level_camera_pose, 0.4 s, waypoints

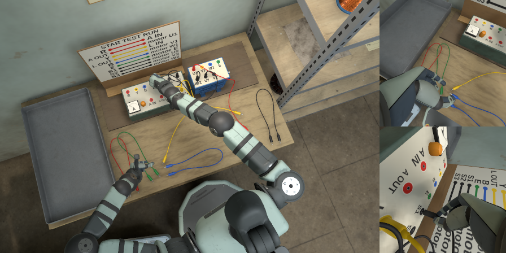R -147 1311 555, 14 71 69, -98 0 20, 0, tips 13 30 104, 14 46 105, 5 37 57, -8 34 51. L -178 1258 150, 67 65 35, 73 -65 -20, 18, tips 12 -18 104, 13 -61 105, 6 -36 62, -8 -34 55. Base. Camera 2268, 0 97 24, 100 0 0
R463828389514571569402500520000t500500500i500500500m500500500r500500500 L456814287567565535573435480018t500500500i500500500m500500500r500500500 B500500500

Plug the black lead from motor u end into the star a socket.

R463828389514571569402500520007t500494500i499508500m500500503r500500504
